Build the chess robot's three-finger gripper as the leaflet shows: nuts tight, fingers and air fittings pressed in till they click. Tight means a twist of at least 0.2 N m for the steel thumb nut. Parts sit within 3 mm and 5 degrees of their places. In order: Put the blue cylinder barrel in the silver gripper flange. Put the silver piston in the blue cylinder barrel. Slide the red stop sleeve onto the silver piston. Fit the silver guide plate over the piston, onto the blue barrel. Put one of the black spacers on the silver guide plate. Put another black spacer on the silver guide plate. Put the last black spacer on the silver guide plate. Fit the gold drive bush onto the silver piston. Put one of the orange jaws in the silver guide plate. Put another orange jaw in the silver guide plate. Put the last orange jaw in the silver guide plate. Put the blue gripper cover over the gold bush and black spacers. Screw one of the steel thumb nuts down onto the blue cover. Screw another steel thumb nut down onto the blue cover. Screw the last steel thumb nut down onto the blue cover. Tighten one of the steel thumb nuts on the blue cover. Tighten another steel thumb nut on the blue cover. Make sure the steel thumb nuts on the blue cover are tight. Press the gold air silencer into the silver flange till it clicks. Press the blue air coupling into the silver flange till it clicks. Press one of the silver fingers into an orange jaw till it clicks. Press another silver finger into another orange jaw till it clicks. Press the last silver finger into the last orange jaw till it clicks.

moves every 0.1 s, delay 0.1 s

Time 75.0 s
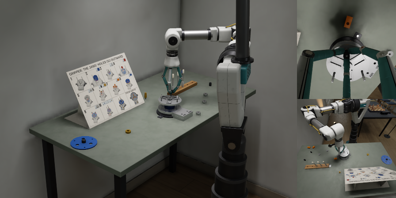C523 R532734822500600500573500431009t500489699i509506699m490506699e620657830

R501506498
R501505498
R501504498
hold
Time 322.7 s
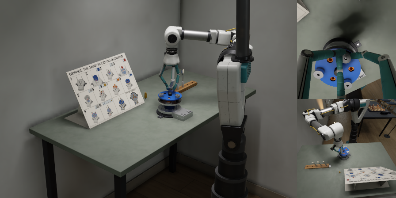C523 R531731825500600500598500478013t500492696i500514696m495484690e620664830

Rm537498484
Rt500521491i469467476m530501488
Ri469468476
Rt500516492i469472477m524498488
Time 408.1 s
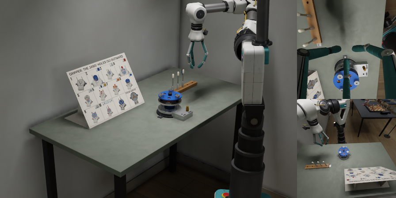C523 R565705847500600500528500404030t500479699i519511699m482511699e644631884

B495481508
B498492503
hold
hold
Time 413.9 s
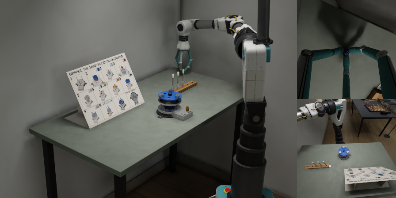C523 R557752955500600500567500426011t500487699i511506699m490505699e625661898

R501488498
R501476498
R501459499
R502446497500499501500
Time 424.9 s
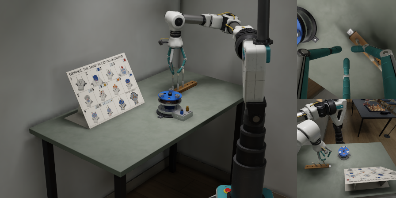C523 R538718861500600500544500590025t500481699i516509700m483510700e616659898

R498504521501508500500
R500502509
hold
hold
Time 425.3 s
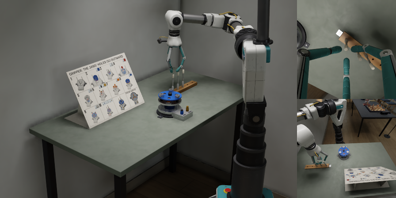C523 R537720869501600500553500585025t500481699i516509700m483510700e620658898

hold
R500510498t500502500i499499500m502499500
R500522498t500503499i495497498m506497498
R500535498t500501500i499500500m501499500
R500540499
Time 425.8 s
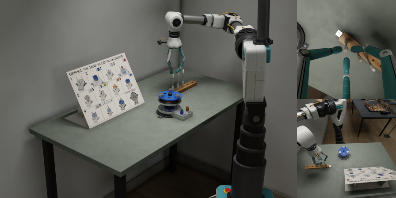C523 R537723869500600501553499585021t500483699i515508699m486508699e620659898

R501543499
R501542499
R501538499
R501530499
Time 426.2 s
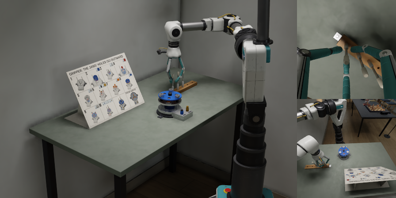C523 R537738869501600501553499585022t500482699i515509699m485508700e620660898

R501518499
R501508499
hold
hold
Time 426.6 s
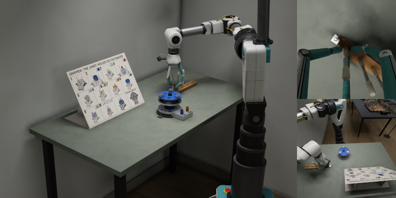C523 R537746869501600501553499585022t500482699i515509699m485508700e620662898

hold
Rt500502500i498499500m503499500
Rt500504500i496497500m505497500
Rt500504500
Rt500504500i496497500m505497500
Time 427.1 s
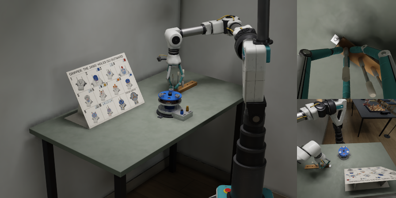C523 R537746869500600501553499585015t500485699i512507699m489507700e620662898

Rt500504500i496498500m505497500
Rt500504500i496498500m505497500
Rt500501500i498499500m503498499
Rt500505498i493496497m508495496
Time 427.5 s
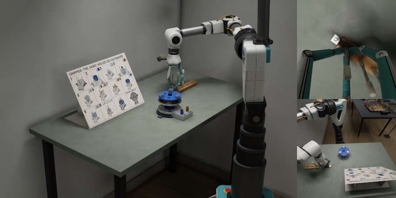C523 R537746869500600501553499585009t500488700i510506700m491505701e620662898

R501497499t500508497i489494495m512493494
R501489499
R501478498
R501464493t500506498i492495497m509495497
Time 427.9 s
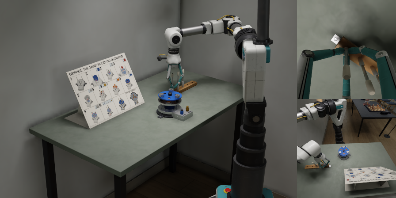C523 R537744869500600500553499585008t500488699i509505699m492504700e620662898

R501454486t500505498i493496497m507496497
R502451473
R503455459e485496500
R503465447500500500500
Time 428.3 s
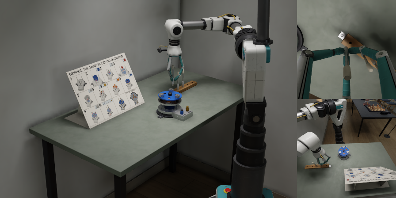C523 R537730864500600501553500585008t500488699i509505699m492505700e619660898

R503474440
R504481437
R504484436
R504484435
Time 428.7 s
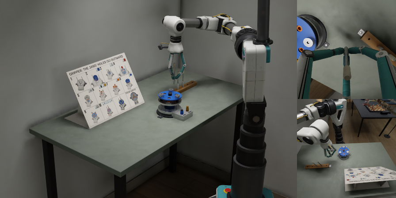C523 R537721844500600501553499585008t500488699i509505699m492505700e609660897

R504485436
R504490437
R505497442
R504507456
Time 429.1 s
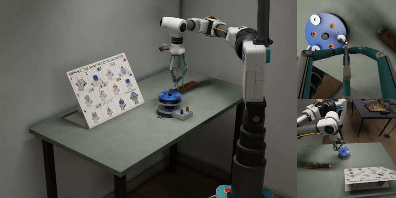C523 R538717822500600501553499585008t500488699i509505699m492505700e591663892

R503514472
R502513486
R502507495499500500500
R501501498
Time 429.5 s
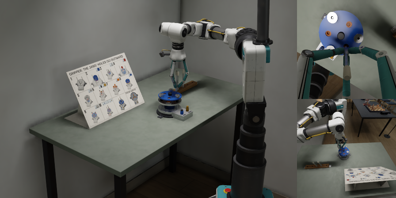C523 R538721813500600501553499585008t500488699i509505699m492505700e581666888

hold
hold
hold
R500500499
R500502499
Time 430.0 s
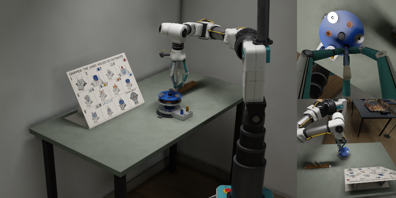C523 R538722813500600500553500585008t500488699i509505699m492505700e582666888

R500504499e505498503
R501505499
R501505499
R501506499
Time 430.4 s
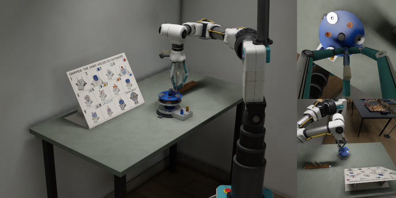C523 R538723813500600500553500585008t500488699i509505699m492505700e582666888

R501506499
R501506499m506495497
R501506499
R501506499
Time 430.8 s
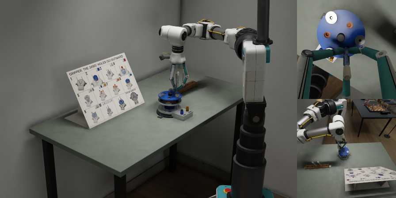C523 R538726813500600500553500585008t500488699i509505699m492504700e582666888

R501506499
R501504499
hold
hold
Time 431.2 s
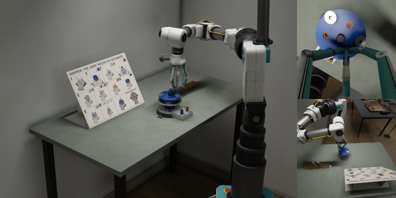C523 R538728813500600500553500585008t500488699i509505699m492504699e583667888

R501501499t500511496i487492494m514492494
R501502499t500518493i479487489m522487489
R501503499t500520492i475485487m526485487
R502504499
R502506499i476484488
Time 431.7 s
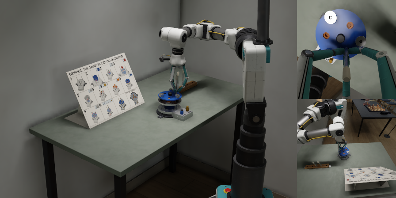C523 R538728813500600500553500585006t500489698i508505698m493504699e583667888

R502508499
R501509499
R501510499
R500499499500500500500i475486488m526485488
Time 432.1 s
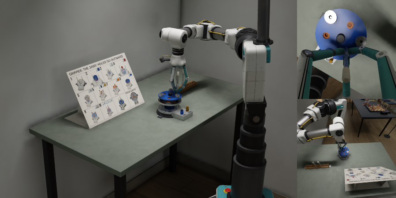C523 R538729813500600500553500585006t500489698i508505698m493504698e583667889

R501499500
hold
hold
hold
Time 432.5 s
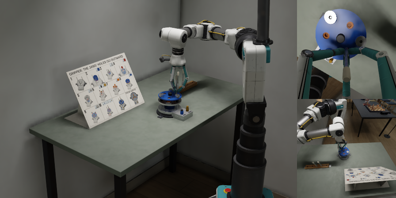C523 R538728813500600500553501585006t500489698i508505698m493504699e583667889

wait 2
R502499499
R502498499
R501497499
hold
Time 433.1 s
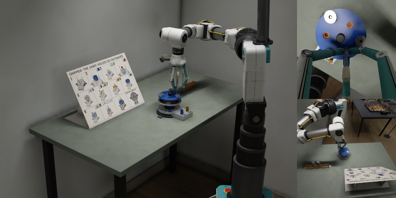C523 R539728813500600500553500585006t500489698i508505698m493504699e583667889

Rt500513496i483489493m519490492
Rt500514496i482488492m520489491
Rt500513495i483489492m519489491
hold
Rt500507498i491495497m510495496
Rt500500501i500500501m501500500
R501493499t500499500i501500500m499500500
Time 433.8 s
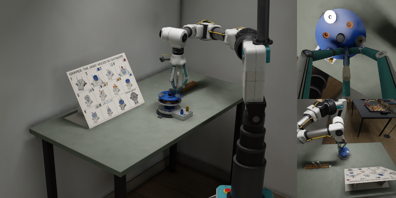C523 R539728813500600500553500585007t500489698i509505699m493504699e583667889

R501485499501500499500t500499500i501500500m499501500
R501472499t500498499i501501499m499501499
R501458498t500498499i502501499m498501499
R501448499t500497500i504502500m494503500
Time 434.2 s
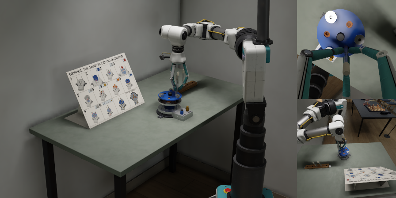C523 R539724813500600500553500585011t500487699i510506699m491505699e582666888

R501441500e496474500
R502448510500501500500t500498501i503502501e509472506
R503466528e529478514
R505487546500502500500i501501500
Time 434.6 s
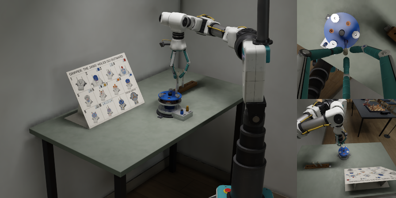C523 R538706814500600500553500585020t500484699i514508699m485508699e580658888

R506504557500502500500
R506512560500503500500
R506516560
R505516560501503500500
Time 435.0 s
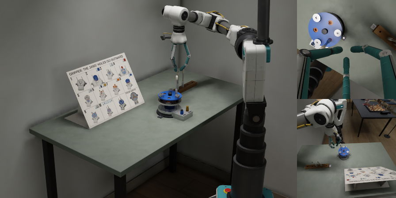C523 R540704832500600500555500583021t500483699i515509699m485508699e597656894

R506516559
R506516559501503500500
R506516560
R506516559500503500500
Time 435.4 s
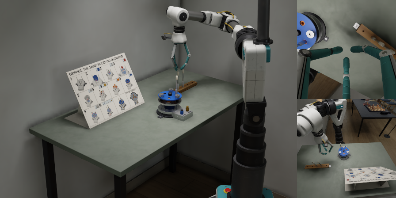C523 R542710852500600500558500582021t500483699i515509699m485508699e616657898

R505516557
R505516549501502501500
R504516537
R503514523
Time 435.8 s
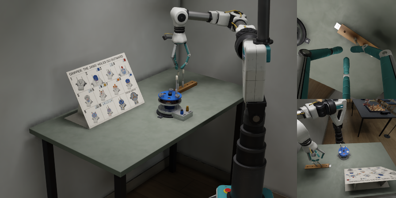C523 R544716872501600499560500580021t500483699i515509699m485508699e628655898

R502508511
hold
hold
hold
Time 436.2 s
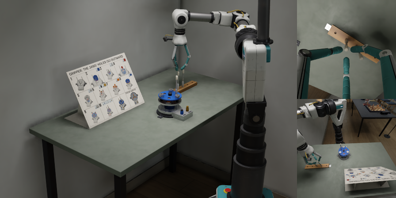C523 R545720879500600500560500580021t500483699i515509699m485508699e631655898

R500510498
R500522499
R500535499
R500540499
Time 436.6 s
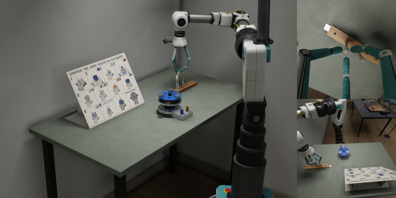C523 R545725879500600500560500580022t500483699i515509699m485508699e631655898

R501543499500500500500
R501542499
R501537499
R501529499
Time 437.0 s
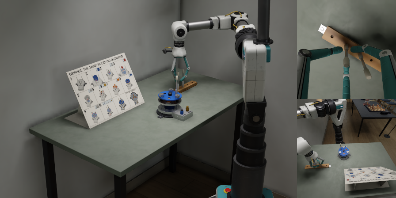C523 R545740879501600500561499580022t500483699i515509699m485508699e631656898

R501518498
hold
hold
hold
